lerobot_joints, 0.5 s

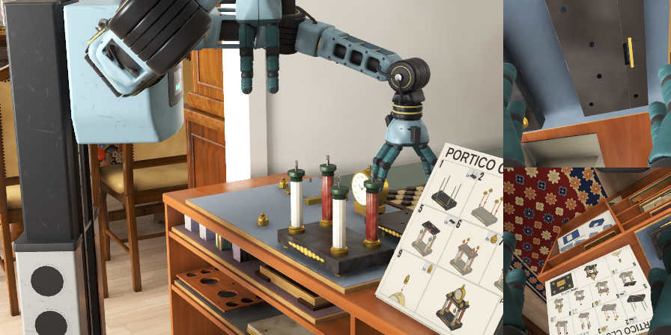R joints 127 73 -83 136 130 -109 -19, 269 -232 424, 0 0 -100, 0 100 0, 112, tips 19 -66 131, 19 66 131, -19 66 131, -19 -66 131. L joints 88 34 -105 72 -86 74 53, 561 211 137, -1 0 -100, 96 27 -1, 112, tips 18 66 131, 19 -66 131, -19 -66 131, -19 67 131. Torso joints 751. Base. Camera 276 -1463 603, -2 97 -25, 100 1 -2
{"right_j1.pos": 127.2, "right_j2.pos": 72.8, "right_j3.pos": -83.3, "right_j4.pos": 136.3, "right_j5.pos": 129.8, "right_j6.pos": -109.4, "right_j7.pos": -18.8, "right_grip.pos": 100, "right_thumb_x.pos": 18.6, "right_thumb_y.pos": -65.9, "right_thumb_z.pos": 131.1, "right_index_x.pos": 18.6, "right_index_y.pos": 65.7, "right_index_z.pos": 131.2, "right_middle_x.pos": -18.6, "right_middle_y.pos": 65.7, "right_middle_z.pos": 131.2, "right_ring_x.pos": -18.6, "right_ring_y.pos": -65.7, "right_ring_z.pos": 131.2, "left_j1.pos": 87.6, "left_j2.pos": 34.2, "left_j3.pos": -105.0, "left_j4.pos": 71.8, "left_j5.pos": -86.1, "left_j6.pos": 74.2, "left_j7.pos": 52.6, "left_grip.pos": 100, "left_thumb_x.pos": 18.4, "left_thumb_y.pos": 66.3, "left_thumb_z.pos": 131.4, "left_index_x.pos": 18.6, "left_index_y.pos": -66.0, "left_index_z.pos": 131.3, "left_middle_x.pos": -18.6, "left_middle_y.pos": -66.0, "left_middle_z.pos": 130.9, "left_ring_x.pos": -18.6, "left_ring_y.pos": 66.5, "left_ring_z.pos": 130.8, "t1.pos": 751.0, "forward.pos": 0.0, "left.pos": 0.0, "turn_left.pos": 0.0}

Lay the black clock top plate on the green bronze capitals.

{"right_j1.pos": 127.2, "right_j2.pos": 72.9, "right_j3.pos": -83.3, "right_j4.pos": 136.3, "right_j5.pos": 129.8, "right_j6.pos": -109.4, "right_j7.pos": -18.8, "right_grip.pos": 100, "right_thumb_x.pos": 18.6, "right_thumb_y.pos": -65.8, "right_thumb_z.pos": 131.2, "right_index_x.pos": 18.6, "right_index_y.pos": 65.7, "right_index_z.pos": 131.2, "right_middle_x.pos": -18.6, "right_middle_y.pos": 65.7, "right_middle_z.pos": 131.2, "right_ring_x.pos": -18.6, "right_ring_y.pos": -65.7, "right_ring_z.pos": 131.2, "left_j1.pos": 79.8, "left_j2.pos": 26.1, "left_j3.pos": -105.4, "left_j4.pos": 55.5, "left_j5.pos": -86.7, "left_j6.pos": 68.1, "left_j7.pos": 59.9, "left_grip.pos": 100, "left_thumb_x.pos": 18.5, "left_thumb_y.pos": 66.3, "left_thumb_z.pos": 131.4, "left_index_x.pos": 18.6, "left_index_y.pos": -66.5, "left_index_z.pos": 131.4, "left_middle_x.pos": -18.6, "left_middle_y.pos": -66.2, "left_middle_z.pos": 130.8, "left_ring_x.pos": -18.6, "left_ring_y.pos": 66.8, "left_ring_z.pos": 130.2, "t1.pos": 751.0, "forward.pos": -0.1, "left.pos": -0.1, "turn_left.pos": 0.0}
